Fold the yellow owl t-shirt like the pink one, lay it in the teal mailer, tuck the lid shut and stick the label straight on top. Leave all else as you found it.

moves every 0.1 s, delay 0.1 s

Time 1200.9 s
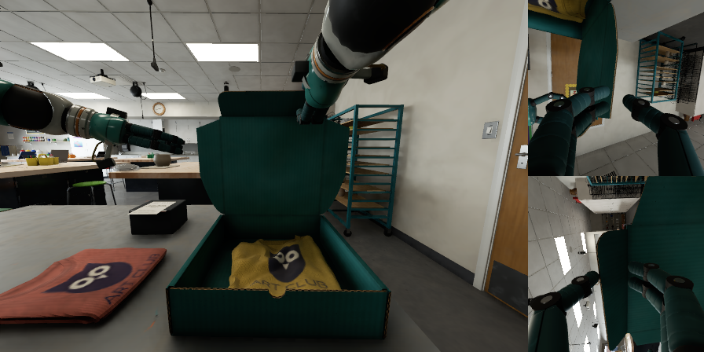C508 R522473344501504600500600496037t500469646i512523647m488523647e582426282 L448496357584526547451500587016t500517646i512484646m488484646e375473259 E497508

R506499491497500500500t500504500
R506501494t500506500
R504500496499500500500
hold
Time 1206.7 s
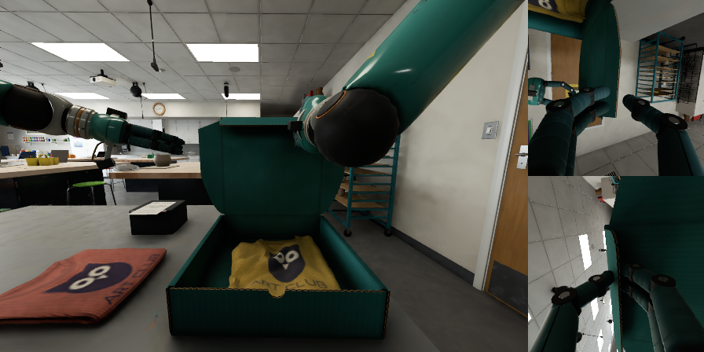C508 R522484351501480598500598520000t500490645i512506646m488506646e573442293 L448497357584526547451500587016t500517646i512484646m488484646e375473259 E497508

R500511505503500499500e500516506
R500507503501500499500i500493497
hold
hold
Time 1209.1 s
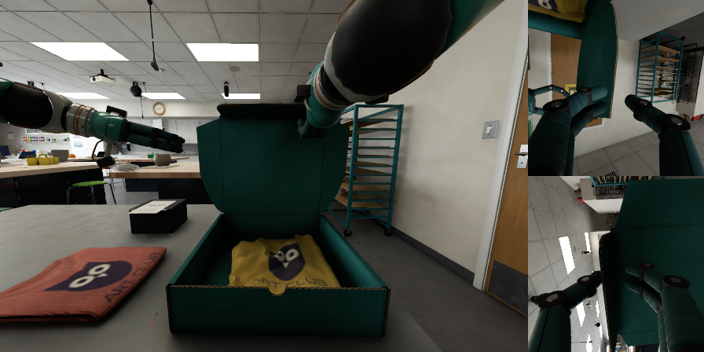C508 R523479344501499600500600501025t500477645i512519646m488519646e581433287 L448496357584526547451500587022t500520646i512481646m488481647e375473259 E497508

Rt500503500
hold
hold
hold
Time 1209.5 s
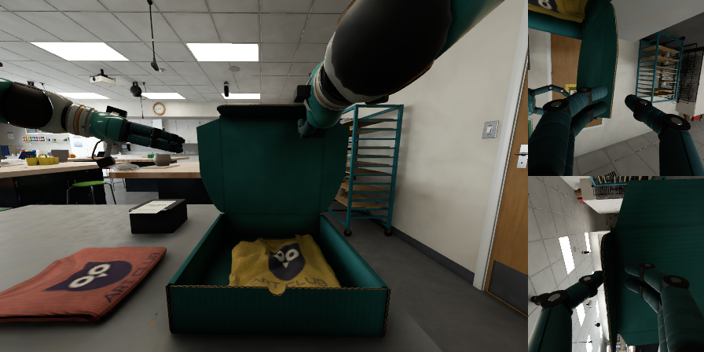C508 R523479344501499600500600501023t500478646i512519646m488519646e581433287 L448496357584526547451500587022t500520646i512481646m488481647e375473259 E497508

Re507509503
Re516522505 Le500500499
R500501501e520530507
Re518531506
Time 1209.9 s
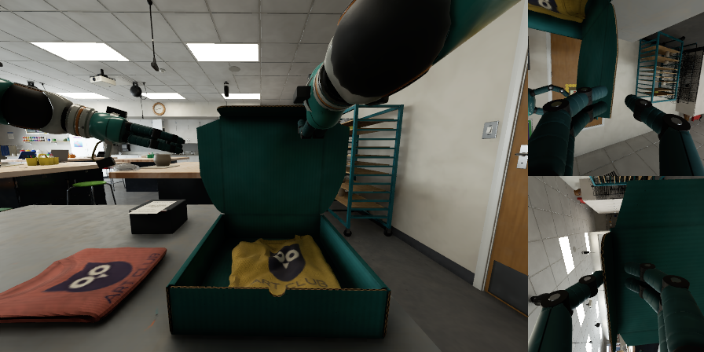C508 R523479344501500600500600500023t500479646i512519646m488519646e584438288 L448496357584526547451500587022t500520646i512481646m488481647e375473259 E497508

Re517532505
Re515530503
Re513532503
R499500500t500501499e512532502
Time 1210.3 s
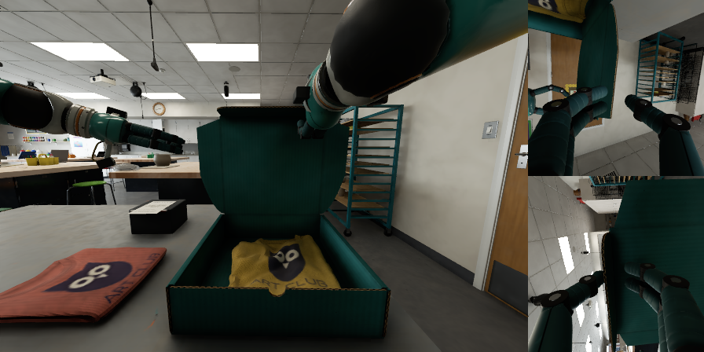C508 R523480344501500600500600500023t500479646i512519646m488519646e592451290 L448496357584526547451500587022t500520646i512481646m488481647e375473259 E497508

Re510533502
Rt500500499e509532501
R503501493499499500500e508523498
R506499485
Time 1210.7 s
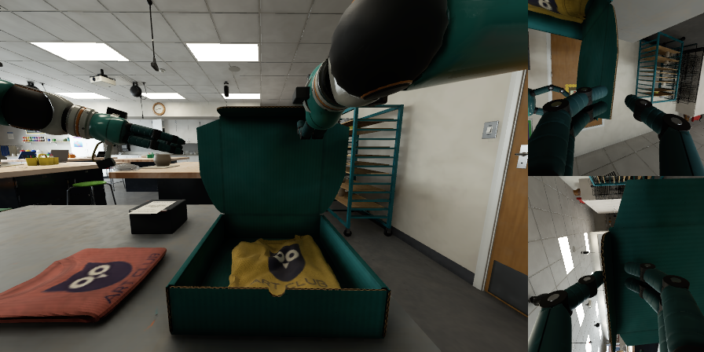C508 R523480344501500600500600500024t500478645i512519646m488519646e596465291 L448496357584526547451500587022t500520646i512481646m488481647e375473259 E497508

R511499482497498503500
R515500484493497506500t500501500 L500500500500501500500
R517501489492495510500 L501501501501501499500
R518503495492493512500t500502500 L501501502
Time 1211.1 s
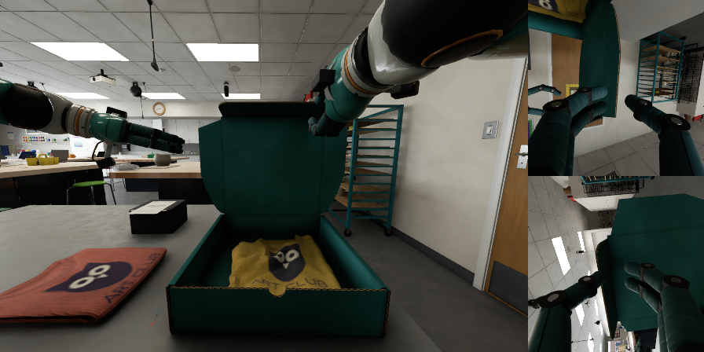C508 R528480337497507600494600492023t500479645i512519646m488519646e603466287 L448496357585525546452500588022t500520646i512481646m488481647e375473259 E497508

R519505498491493512500 L500502502501501499500
R520505499491493512500e537507466 L500500502501501498500
R521506501492493512500e538514462 L500502503
R523508502492493512500e535503458 L501502504500500499500
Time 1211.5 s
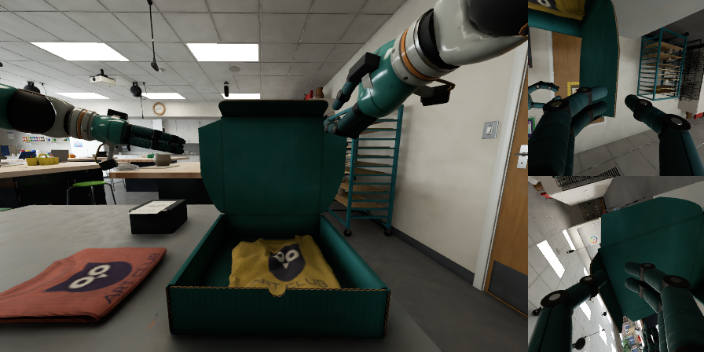C508 R536482336484518597477595478021t500480645i512519646m488519646e618466275 L448496358586523546453500588022t500520646i512481646m488481647e376475260 E497508

R523507502492492513500 L501501504501501499500
R522508503492492513500 L500503503
R521508504492493512500 L500502503500500498500
R520508504492493512500 L500501504501500498500
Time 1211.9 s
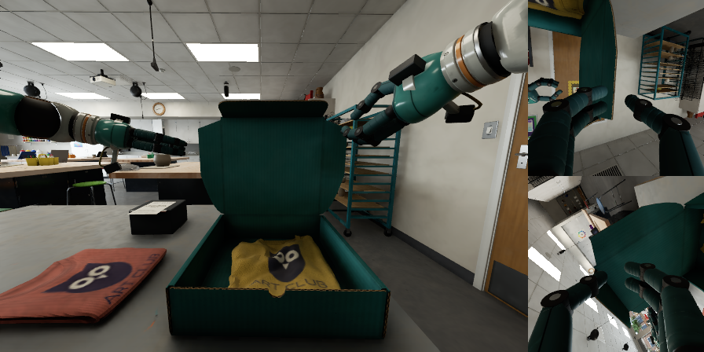C508 R546486337469525592463586464021t500480645i512519646m488519646e631464256 L448497359587521545454500589022t500520646i512481646m488481647e377477262 E497508

R519508504491492513500 L501502503501501499500
R517507504491492513500 L501501503501501499500
R516507505492492513500 L501501503
R515508507492492512500 L500502502500500498500
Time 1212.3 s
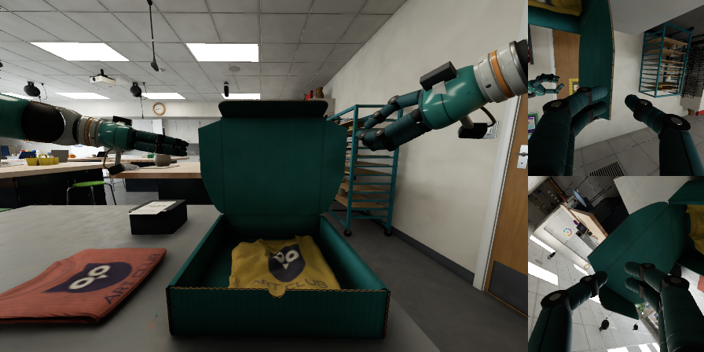C508 R553489339454529584453572449021t500480645i512519646m488519646e636458243 L448498361587519545455500589022t500520646i512481646m488481647e378479263 E497508

R515508509491493512500 L500501502500501498500
R514508510491493512500 L500501502501501499500
R513507511492493512500 L501500502501501499500
R511505512494494511500 L501502502
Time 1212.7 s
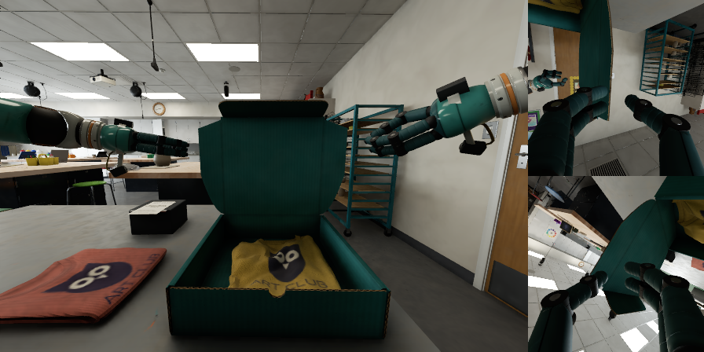C508 R560493343440529574447555436021t500480645i512519646m488519646e636456240 L448498361588517544456500590022t500520646i512481646m488481647e379480264 E497508

R509506511494494510500 L501502502501500499500
R508508512492494511500 L501501502501500498500
R508508514491493512500 L501501502501501498500
R506508515492492512500 L501501502
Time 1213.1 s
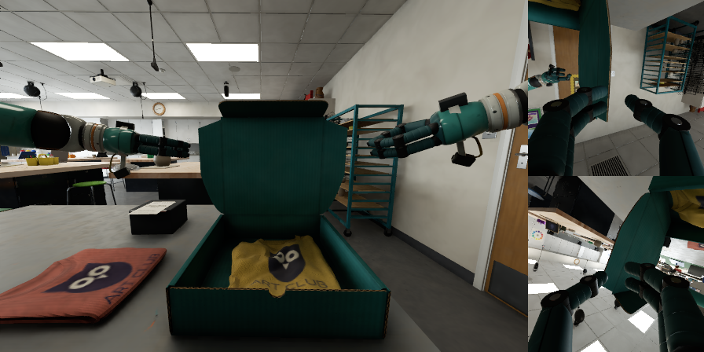C508 R563495348429526565446539426021t500480645i512519646m488519646e635456245 L449499362589514543456500590022t500520646i512481646m488481647e380482265 E497508

R503507515492493512500 L501501502500501499500
R500506515492493512500 L501501502501501498500
R498506516492493512500 L500501502
R495506518492493513500 L500502502501500498500
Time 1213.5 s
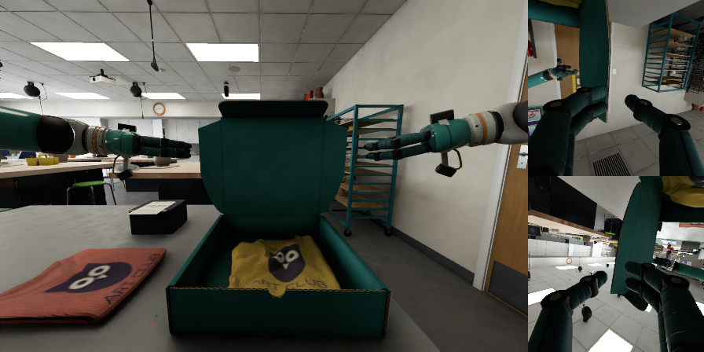C508 R564498355418519553450520416021t500480645i512519646m488519646e631460254 L449499363590512542458500591022t500520646i512481646m488481647e381484266 E497508

R493505520492493512500 L502502502501501498500
R493504517493495510500 L502503501501501498500
R494502512495497507500 L500500501
R497501506 L500500500
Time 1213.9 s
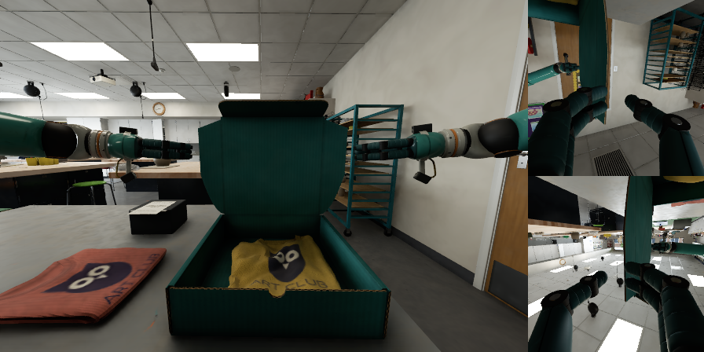C508 R561500362411510544456502410021t500480645i512519646m488519646e625467266 L450500364591509542458500591022t500520646i512481646m488481647e382486267 E497508

R499500502500500501500
R500500500
hold
R500500500500500500500
R497500498 L503500499500501500500
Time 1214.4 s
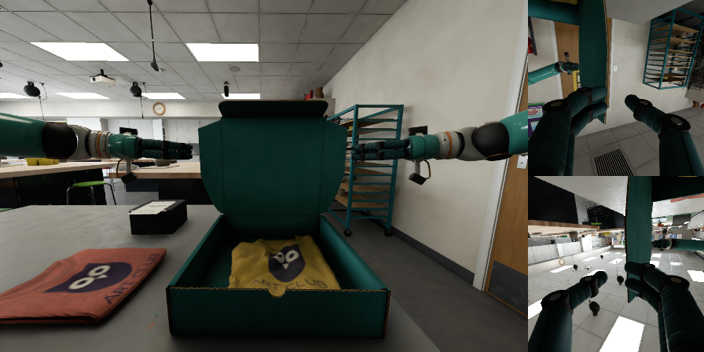C508 R560500363410509543457500410021t500480645i512519646m488519646e624468268 L450500364591509542458500591022t500520646i512481646m488481647e383486267 E497508

R493500496500499500500 L507500498
R488500495 L512500497500502500500
R484500496 L516500497
R483500498e497496504 L518500499500501500500
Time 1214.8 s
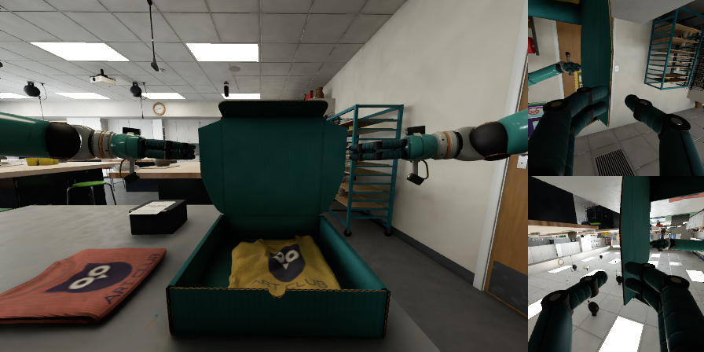C508 R557500362410509542458500409021t500480645i512519646m488519646e624468268 L453500363591509540460500592022t500520646i512481646m488481647e383487267 E497508

R483500499e496497505 L517500500
R485500501 L513500501
R490500501 L510499500
R495501501 L506501500
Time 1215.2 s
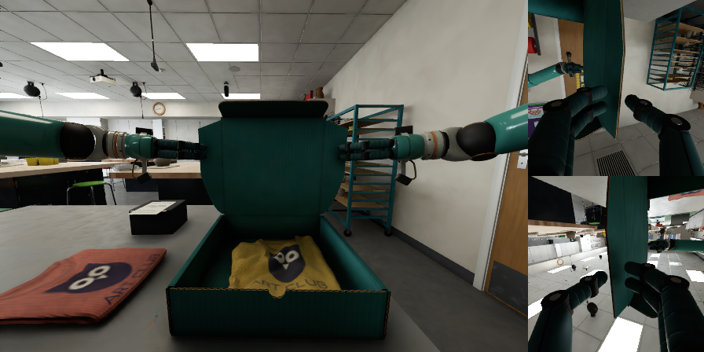C508 R550500361410509542458500409021t500480645i512519646m488519646e623468270 L460500363592509539461500592022t500520646i512481646m488481647e385487269 E497508

hold
hold
hold
Rt500503500i500496500m500496500 Lt500495500i500505500m500505500
hold
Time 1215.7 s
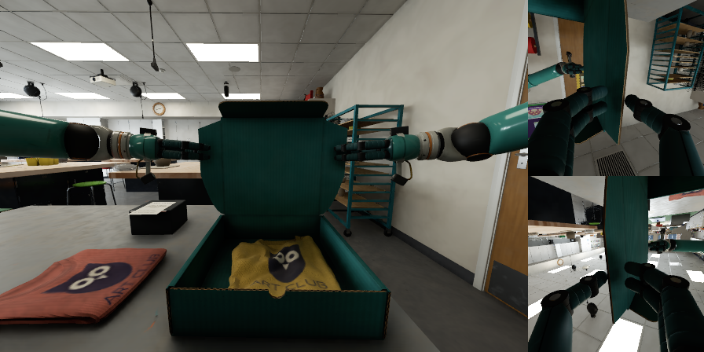C508 R549500361410509542458500409020t500481645i512518646m488519646e622468270 L461500363592509539461500592021t500520646i512482646m488482647e385487269 E497508

Rt500503500i500496500m500496500 Lt500495500m500505500
Rt500503500i500496500m500496500 Lt500495500i500505500m500505500
Rt500503500i500496500m500496500 Lt500495500i500505500m500505500
Rt500503500i500496500m500496500 Lt500495500i500505500m500505500
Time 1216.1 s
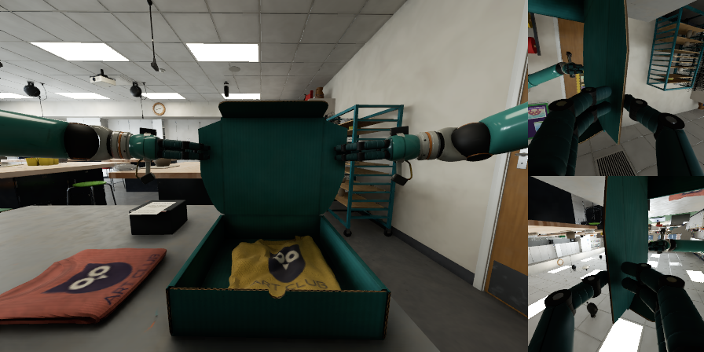C508 R549500361410509542458500409013t500484645i512514646m488514646e622468270 L461500363592509539461500592010t500514646i512487647m488487647e385487269 E497508

Rt500503500i500496500m500496500 Lt500495500i500505500m500505500
Rt500503500i500496500m500496500 Lt500499500i500505500m500505500
Rt500503501i500496500m500496500 Li500505500m500501500
Rt500503501i500495500m500495500 Lt500495498i500502499m500503498
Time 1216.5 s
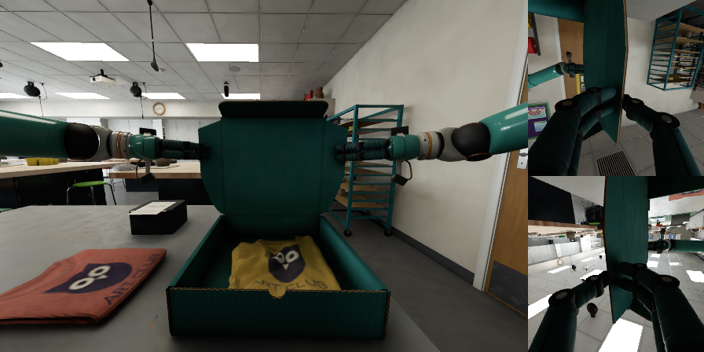C508 R549500361410509542458500409005t500488645i512510646m488510647e622468270 L461500363592509539461500592003t500511646i512492647m488491647e385487269 E497508

Rt500499500i500495500m500499500 Lt500489496i500504498m500506497
Rt500503499i500499499m500498499 Lt500485493i500507496m500509496
Rt500508496i500496497m500494497 Lt500486493i500508496m500510496
Rt500513494i500493496m500491496 Li500509496m500511496
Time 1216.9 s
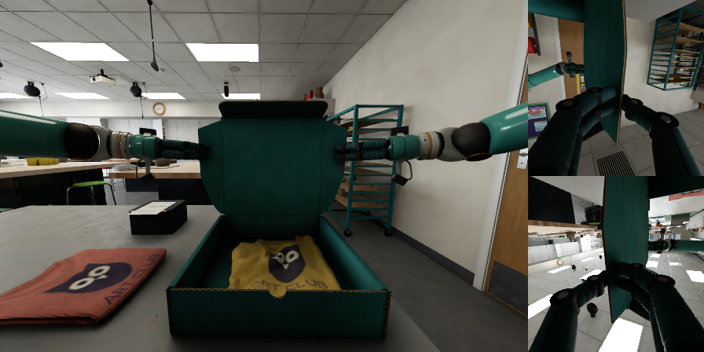C508 R549500361410509542458500409003t500488646i512507647m488509647e622468270 L461500363592509539461500592000t500509646i512493646m488492647e385487269 E497508

Rt500513494i500492496 Lt500487494
Rm500491496
Ri500492497
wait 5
R500500498500503500500 L500500498500497500500
